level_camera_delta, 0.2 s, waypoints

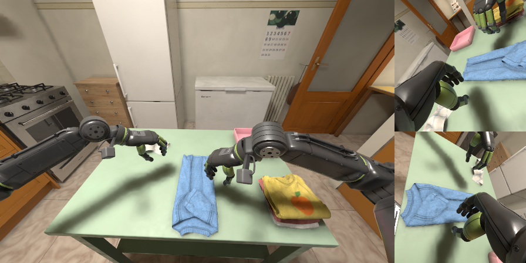R 72 386 267, 5 100 -2, -84 6 54, 34, tips 15 22 124, 21 71 125, 4 72 125, -12 72 122, -28 74 110. L -159 380 367, 19 98 11, -85 21 -48, 35, tips 15 -22 124, 21 -71 125, 4 -72 125, -12 -71 121, -28 -74 109. Base. Camera 1310, 0 58 81, 100 0 0

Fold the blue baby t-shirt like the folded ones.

R518504505502514502501t500499500i500499500m500500500r500499500l500500500 L502506473494485507501t500500500i500500500m500499500l500500500 B500500500
